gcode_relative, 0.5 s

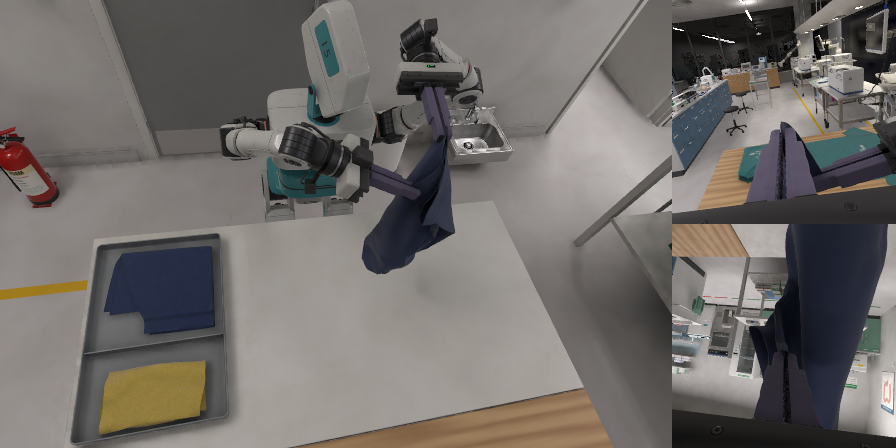R 545 83 550, 21 90 -37, -97 23 0, 3. L 499 129 662, 99 -7 -14, -7 -100 0, 5. Base. Camera 1019 -243 1194, -53 20 -83, 19 98 11

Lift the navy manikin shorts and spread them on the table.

T1 G91 G1 X-0.1 Y-0.2 Z46.8 A0.0 B0.0 C0.0 S0.0
T2 G91 G1 X-0.5 Y0.1 Z46.2 A0.0 B0.0 C0.0 S4.5
